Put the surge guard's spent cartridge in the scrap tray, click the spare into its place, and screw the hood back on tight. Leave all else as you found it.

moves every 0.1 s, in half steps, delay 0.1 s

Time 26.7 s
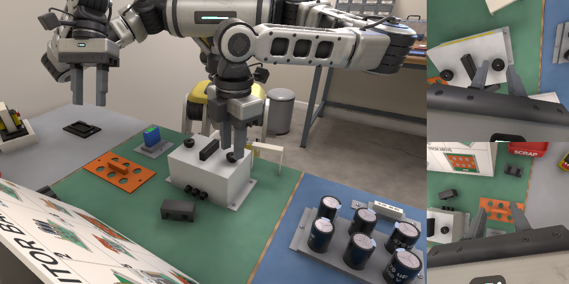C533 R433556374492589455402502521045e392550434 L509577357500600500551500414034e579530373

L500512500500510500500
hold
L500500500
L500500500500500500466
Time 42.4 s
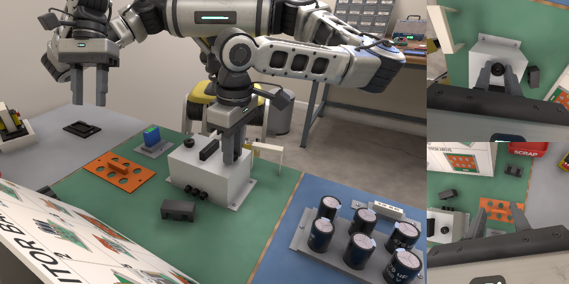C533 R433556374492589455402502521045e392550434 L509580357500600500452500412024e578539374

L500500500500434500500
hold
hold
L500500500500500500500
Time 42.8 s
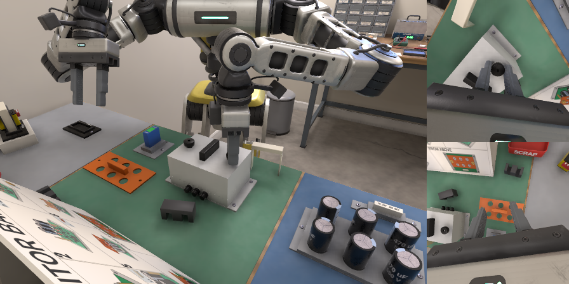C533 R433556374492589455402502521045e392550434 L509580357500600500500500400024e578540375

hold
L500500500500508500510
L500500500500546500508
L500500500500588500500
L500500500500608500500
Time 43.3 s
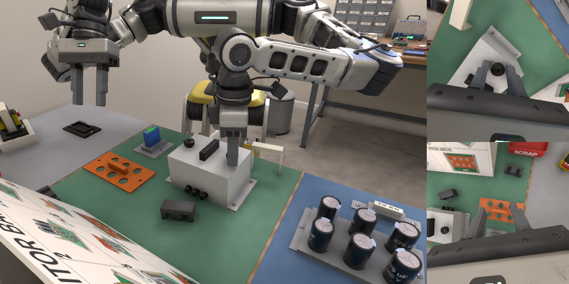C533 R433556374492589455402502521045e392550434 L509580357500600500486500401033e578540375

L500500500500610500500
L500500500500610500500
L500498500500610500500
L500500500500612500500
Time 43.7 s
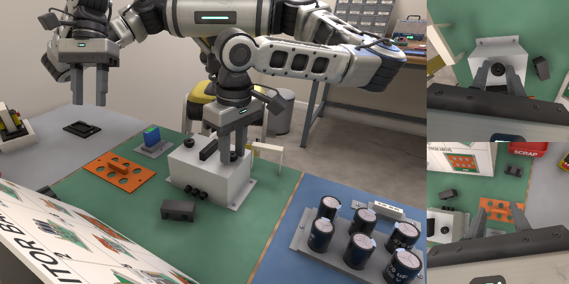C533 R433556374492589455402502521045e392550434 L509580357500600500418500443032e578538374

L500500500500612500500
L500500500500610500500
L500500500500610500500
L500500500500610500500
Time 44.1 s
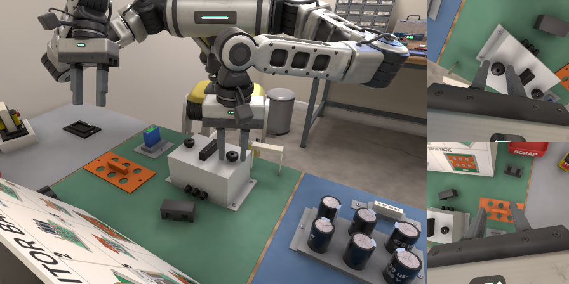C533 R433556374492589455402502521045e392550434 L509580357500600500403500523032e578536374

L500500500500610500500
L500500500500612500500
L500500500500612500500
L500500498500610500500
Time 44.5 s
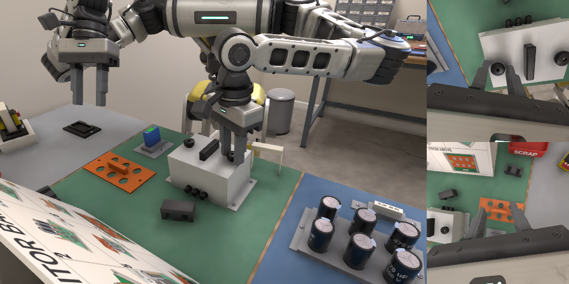C533 R433556374492589455402502521045e392550434 L509580357500600500451500587032e579534374

L500500498500610500500
L500500500500612500500
L500500502500612500500
L500500500500610500500
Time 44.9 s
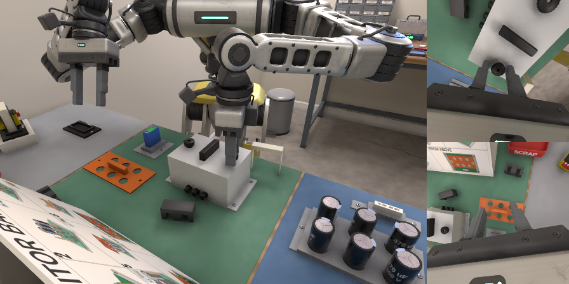C533 R433556374492589455402502521045e392550434 L509580357500600500532500595032e579533374

L500500500500610500500
L500500500500612500500
L500500500500612500500
L500500500500610500500
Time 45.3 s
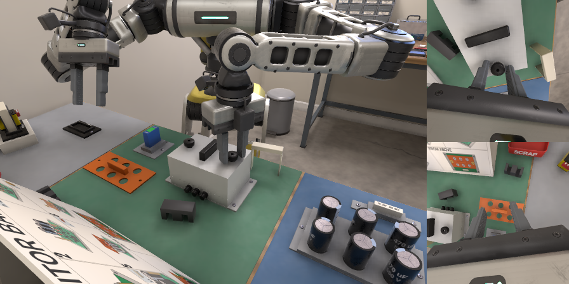C533 R433556374492589455402502521045e392550434 L509580357500600500592500540032e579532373

L500500500500610498500
L500500500500612498500
L500500500500612500500
L500500500500610500500
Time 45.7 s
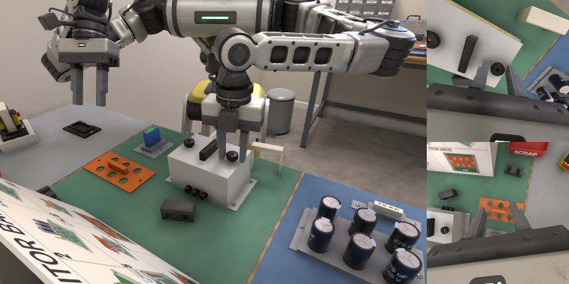C533 R433556374492589455402502521045e392550434 L509580357500600500591499458032e579531373

L500500500500596500467
L498500500500518500500
L500500500500434500500
L500500500500396500500
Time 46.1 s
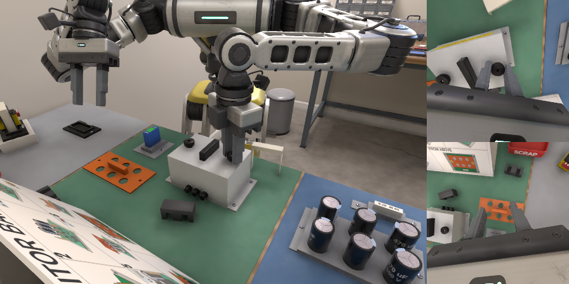C533 R433556374492589455402502521045e392550434 L509580357500600499556500417024e579530373

L500500500500390500500e500500500
L500500500500390500500
L500500500500388500500
L500500500500388500500
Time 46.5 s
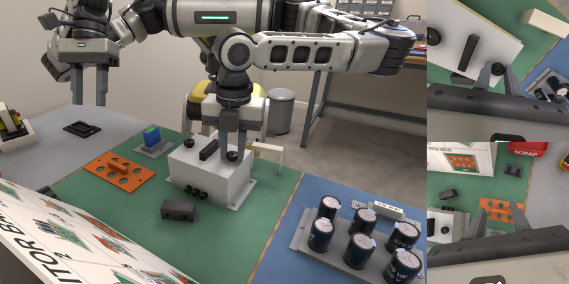C533 R433556374492589455402502521045e392550434 L509580357500600500598500483024e579530373

L500500500500390502500
L500500500500390502500
L500500500500388500500
L500500500500388500500
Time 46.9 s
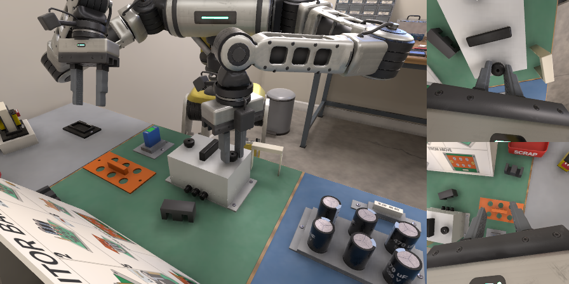C533 R433556374492589455402502521045e392550434 L509580357500600500579500561024e579532373

L502500500500388502500
L502500500500388500500
L502500500500390500500
L502500500498390500500
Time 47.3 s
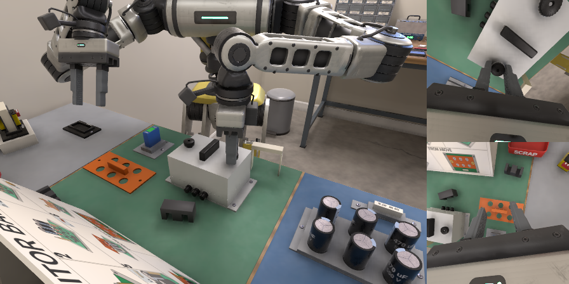C533 R433556374492589455402502521045e392550434 L509580357500600500507500600024e579533374

L502500500500388500500e500500500
L502500500500388500500
L502500500500390498500
L502500500500390500500
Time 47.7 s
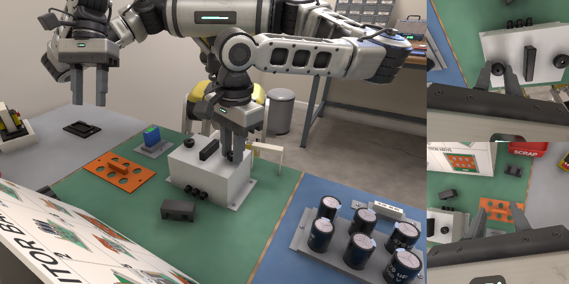C533 R433556374492589455402502521045e392550434 L509580357500600500431500572024e579534374

L500500500500388500500
L500500500500388498500
L500500500500390500500
L500500500500390500500
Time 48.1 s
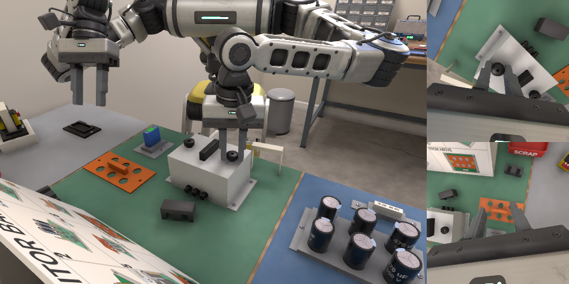C533 R433556374492589455402502521045e392550434 L509580357500600500400500497024e578536374

L500500500500388500500
L500500500500388500500
L500500500500390500500
L500500500500390500500
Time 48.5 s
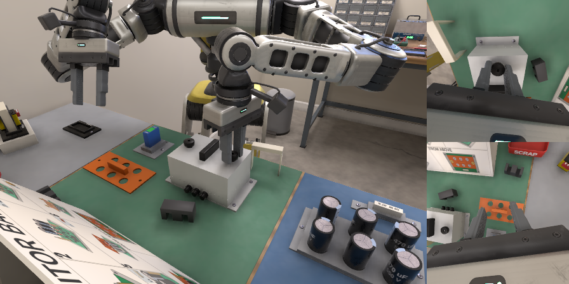C533 R433556374492589455402502521045e392550434 L509580357500600500435500424024e578538374

L500500500500396500500
L500500500500434500500
hold
L500500500500496500500
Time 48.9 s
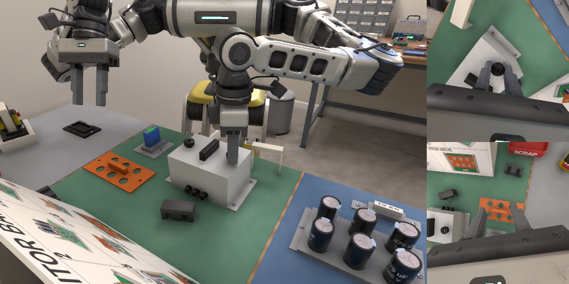C533 R433556374492589455402502521045e392550434 L509580357500600500499500400024e577540375

hold
hold
L500500500500546500510
L500500500500590500509
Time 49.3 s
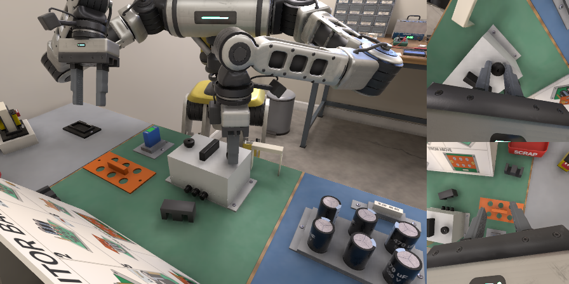C533 R433556374492589455402502521045e392550434 L509580357500600500500500400024e577540375

L500500500500606500500
L500500500500606500500
L500500500500608500500
L500500500500608500500
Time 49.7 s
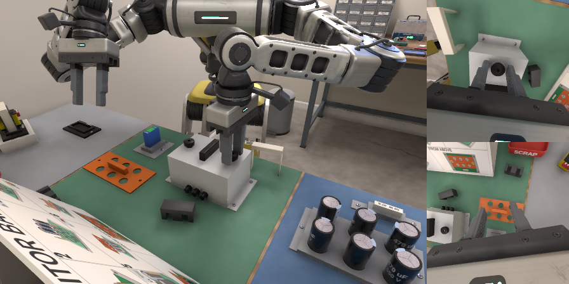C533 R433556374492589455402502521045e392550434 L509580357500600500434500425033e578538374

L500500500500606500500
L500500500500606500500
L500500500500608500500
L500500500500608500500
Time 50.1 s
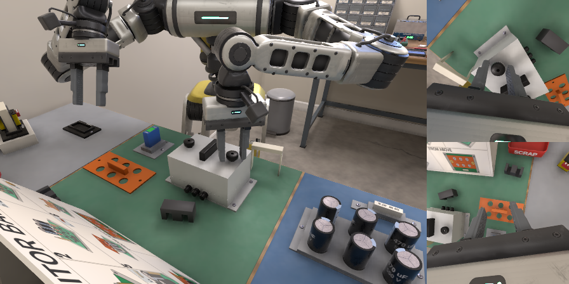C533 R433556374492589455402502521045e392550434 L509580357500600500400500496033e578536374

L500500500500606500500
L500500500500606500500
L500500500500608500500
L500500500500608500500
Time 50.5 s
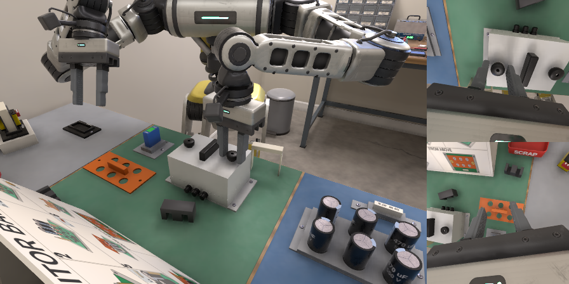C533 R433556374492589455402502521045e392550434 L509580357500600500428500570033e579535374

L500500498500606500500
L500498498500592500467
L500498500500518500500
L502496500498438500500
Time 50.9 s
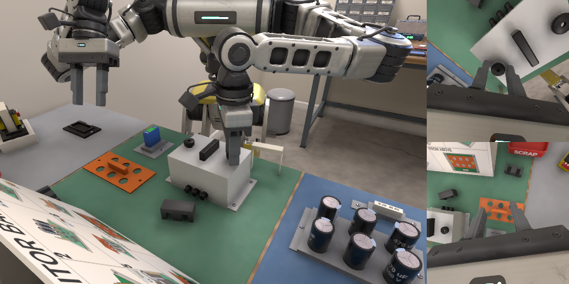C533 R433556374492589455402502521045e392550434 L509580357500600500497500600024e579533374

L500494500500400500500
L500494500500392500500
L500494500498392500500e502496500
L500492500498392500500
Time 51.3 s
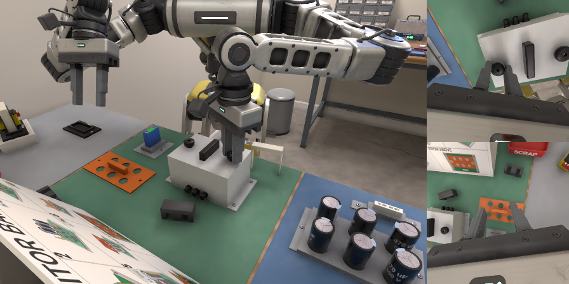C533 R433556374492589455402502521045e392550434 L509580357500600500440500580024e578534374

L500492500500392500500
L500492500500394500500
L500492500498394500500
L500494500498392500500
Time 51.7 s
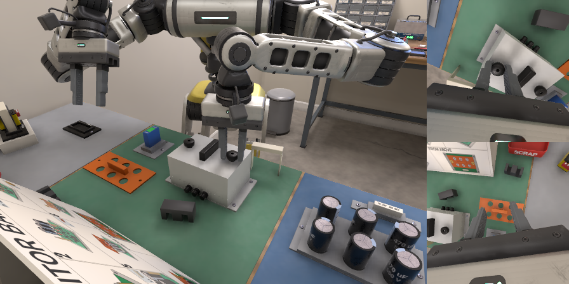C533 R433556374492589455402502521045e392550434 L509580357500600500401500512024e578535374

L500492500500392500500
L500492500500392500500
L500492500500392500500
L500492500500394500500
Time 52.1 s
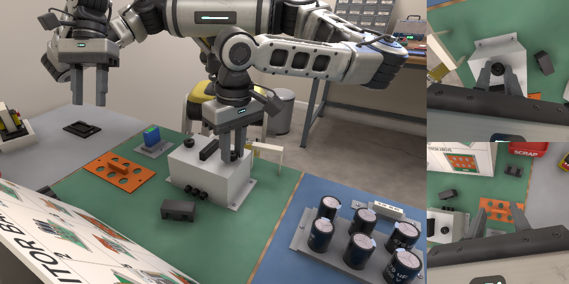C533 R433556374492589455402502521045e392550434 L509580357500600500423500436024e578537374

L500498502500394498500
L500504502500400498500
L500504500500438500500
L500502500500478500500
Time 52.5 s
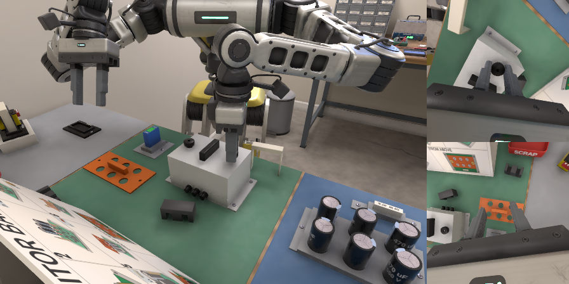C533 R433556374492589455402502521045e392550434 L509578357500600499496499400024e577539374

hold
hold
L502482500
L506466496e506470496
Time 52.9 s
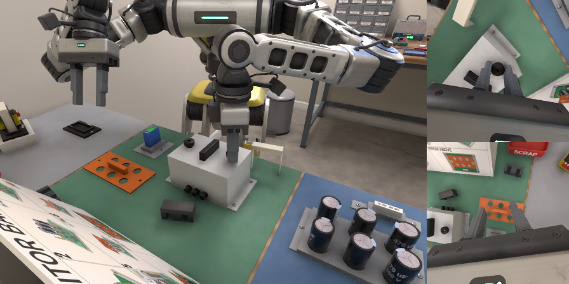C533 R433556374492589455402502521045e392550434 L509579357500600500500500400024e577539374

L527466481e524458499
L550478462
L566498449
L570520447
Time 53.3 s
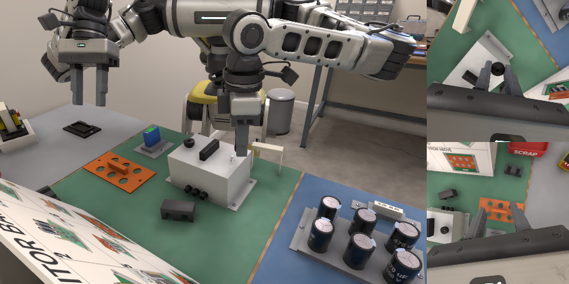C533 R433556374492589455402502521045e391550434 L515572353500600499500499400024e582532374

L560550453500502500500
R504500500500502498493 L545572466
R520504499504512494500e509494482 L525584481
R540506498509526488500e518486463 L510586492
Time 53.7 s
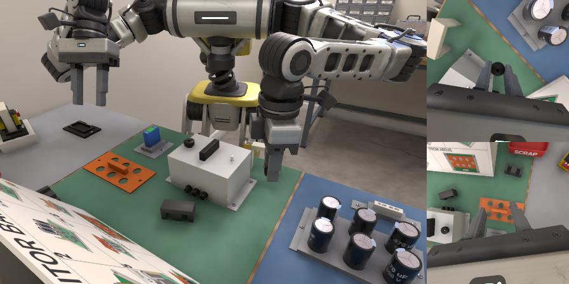C533 R434556374492589455402503522038e392550433 L527582343500600500499500400024e590536378

R568510497513542479500e528472445 L502572498
R588514496519556473500e539462432 L500554500
R600516496521566473500e547458428 L500534500500502500500
R604516495523570473500e553454432 L500522500
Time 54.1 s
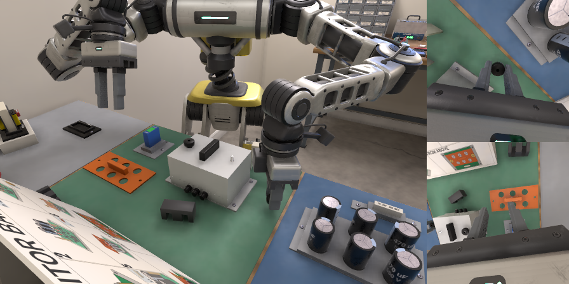C533 R447558373494594466414512550038e398544422 L529598342500600500499500400024e590542380

R604518497523572477500e557450437 L500514500
R602522498523572481500e562448443 L500508500500500500518
R596526498523570485500e558452453
R586528496522564489500e552458464
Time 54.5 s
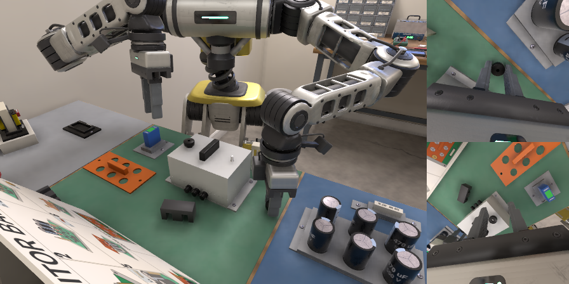C533 R470562373497599486455511588038e410534408 L529601342500600500498500400029e590543380

R562522497516546491500e543464474
R538514498510530496500e523478487
R520506499504516498500e514492493
R510502500502506498500e504496498 L500496500
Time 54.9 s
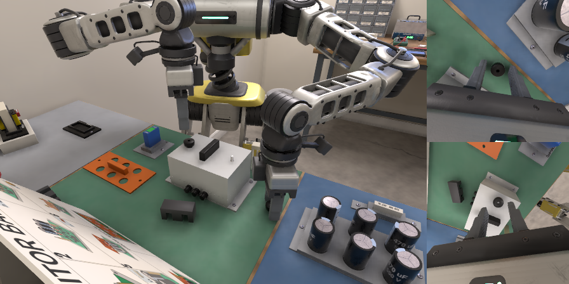C533 R484567372499600500490500599038e420526402 L529601342500600500498500400042e590543380

R504502500500502498500 L500478500500502500500
L500456500498510500500
L500442498492538500500
L500440496486568499500
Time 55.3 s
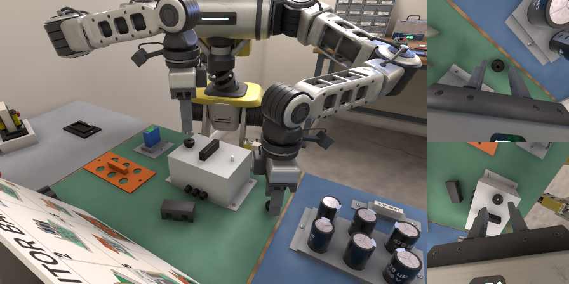C533 R485568372500600500493500600038e421525402 L529597342500600499495499400042e590541380

L502440494484582497500
L506444496484584493500
L510448496484584491500e524462507
L516450493481584489503e527468511
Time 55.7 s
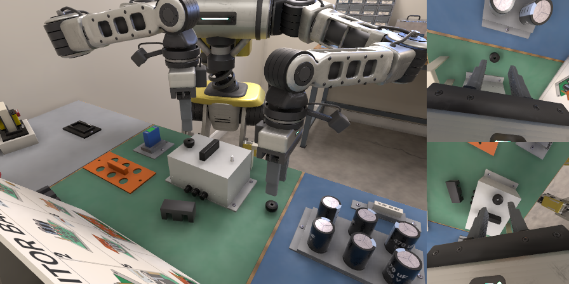C533 R485568372500600500493500600038e421525402 L529584341499599488442490419042e594535380

L524454493481584487500e529476515
L530458493483582483500e531476517
L534462493483582479500
L540466492481582479500
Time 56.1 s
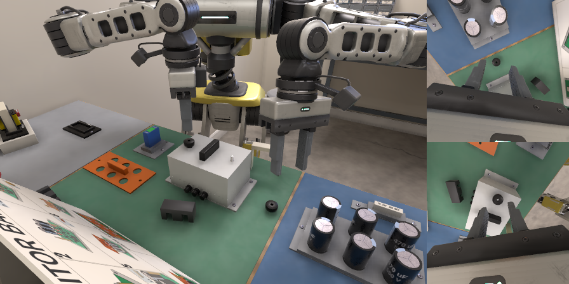C533 R485568372500600500493500600038e421525402 L534573340498597475405490471045e601529383

L546468492481580477500
L550472492481576473500
L542478492485564477500
L530486495489546482500
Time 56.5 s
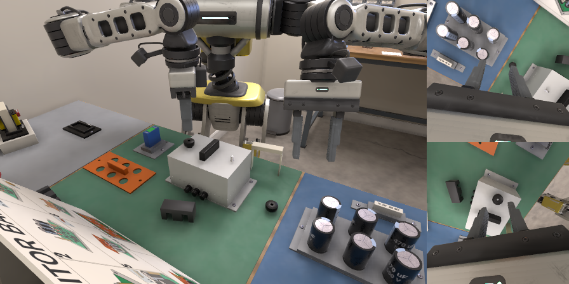C533 R485568372500600500493500600038e421525402 L544566338497593463405508530045e610525390

L516492497494524490500
hold
hold
hold
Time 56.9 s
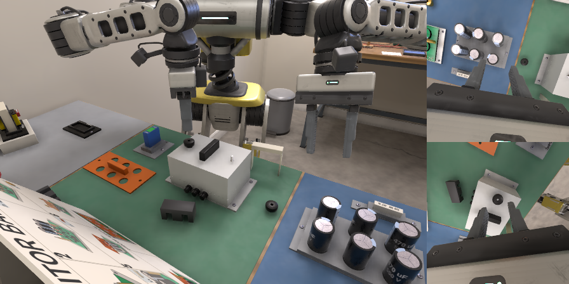C533 R485568372500600500493500600038e421525402 L548564337496591459415518549045e613525394

R500518500500506500500
R500536500500510500496
R498546500500512500500
R498548500500514500500
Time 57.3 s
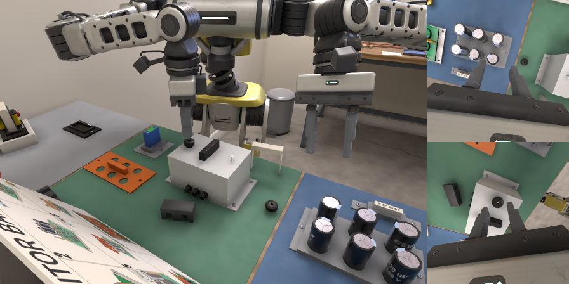C533 R485573372500600500498500600034e420527402 L548564337496591459415518549045e613525393

R500542500500514500500
R500532500500510500500
R500516500
hold
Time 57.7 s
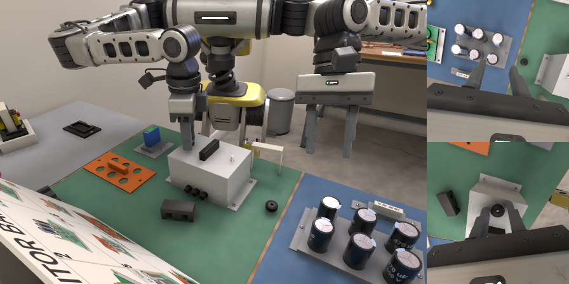C533 R485581372500600500506500600034e420532402 L548564337496591459415518549045e613525393

R500500500
R500500500500500500466
hold
hold
hold
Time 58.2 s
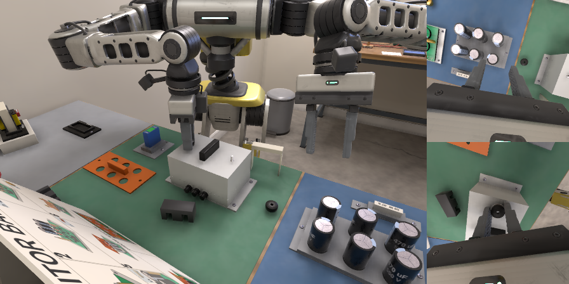C533 R485581372500600500506500600025e420532403 L548564337496591459415518549045e613525393

R500500500500476500500
R500500500500432500500
R500500500500400500500
R500500500500390500500
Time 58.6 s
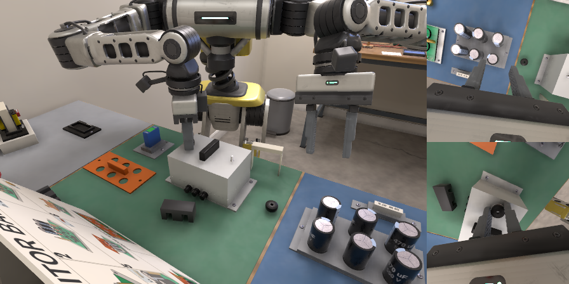C533 R485581372500600500483500599025e420532402 L548564337496591459415518549045e613525393

R500500500500388500500
R500500500500388500500
R500500500500390500500
R500500500500390500500
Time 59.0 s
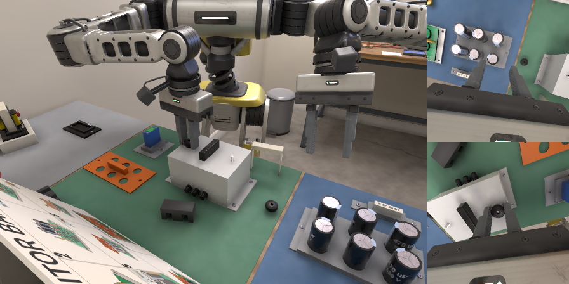C533 R485581372500600500416500554025e420530402 L548564337496591459415518549045e613525393

R500500500500388500500
R500500500500388500500
R500500500500388500500
R500500500500390500500
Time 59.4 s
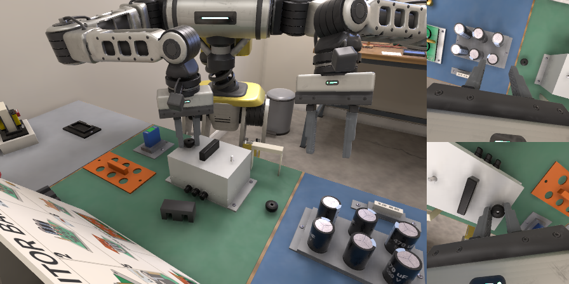C533 R485581372500600500404500473025e420529402 L548564337496591459415518549045e613525393

R500500500500390500500
R500500500500388500500
R500500500500388500500
R500500500500390500500
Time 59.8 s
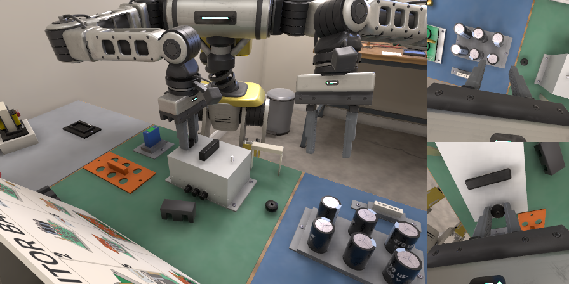C533 R485581372500600500455501411025e420528402 L548564337496591459415518549045e613525393

R500500500500390500500
R500500500500388500500
R500500500500388500500
R500500500500388500500
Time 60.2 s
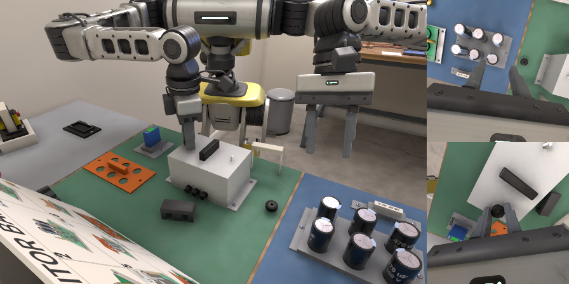C533 R485581372500600500546500411025e420527402 L548564337496591459415518549045e613525393

R500500500500388500500
R500500500500390500500
R500500500500390500500
R500500500500388500500
